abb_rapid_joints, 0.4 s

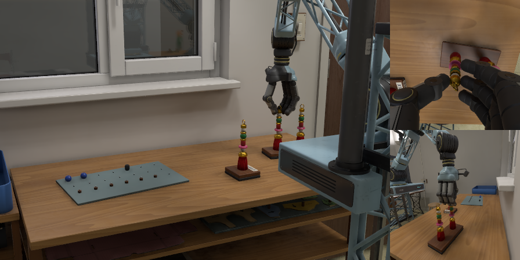R joints -6 40 -27 93 22 52 62, 757 -156 193, 0 1 -100, -3 -100 -1, 16, tips 0 -20 176, 30 17 178, 0 19 178, -30 18 177. Torso joints 485. Base. Camera -875 940 629, 88 -39 -26, -41 -91 0
MoveAbsJ [-6.2,40.1,-27.3,93.3,22.5,52.2,62.0], vmax, fine, tool0;
g_MoveTo 16.2;
Set_thumb [0.0,-20.5,175.5];
Set_index [30.3,17.5,177.5];
Set_middle [0.0,19.0,177.8];
Set_ring [-30.3,18.1,177.2];
Set_torso [484.5];
Set_base [0.0,0.0,0.0];

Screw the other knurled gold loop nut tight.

MoveAbsJ [-9.5,41.4,-32.5,93.4,26.9,53.2,81.0], vmax, fine, tool0;
g_MoveTo 0.4;
Set_thumb [0.0,-9.5,171.2];
Set_index [30.3,12.8,175.9];
Set_middle [0.0,13.5,175.8];
Set_ring [-30.3,13.2,175.9];
